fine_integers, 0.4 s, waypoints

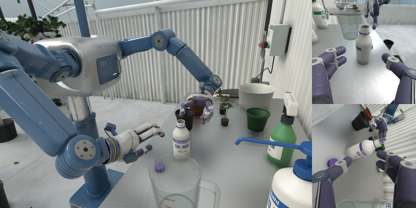R 540 -301 136, 28 89 -35, 51 17 85, 49, tips 0 -33 146, 12 33 147, -12 33 147. L 611 -89 121, -17 -95 -27, -98 17 0, 73, tips 0 46 145, 12 -44 146, -12 -44 146. Camera 760 -716 451, -40 83 -39, 91 40 -8
54018,-30138,13587,-9245,-23434,-17416,4896,0,-3336,14578,1152,3290,14688,-1151,3251,14691,61073,-8856,12127,12602,-15017,9546,7285,0,4560,14496,1151,-4437,14647,-1152,-4434,14639

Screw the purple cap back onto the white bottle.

53718,-29912,12565,-3659,-28582,-15288,4943,0,-3364,14585,1151,3324,14705,-1152,3317,14721,61076,-8870,12140,12608,-15018,9549,7296,0,4575,14495,1151,-4445,14646,-1151,-4470,14641
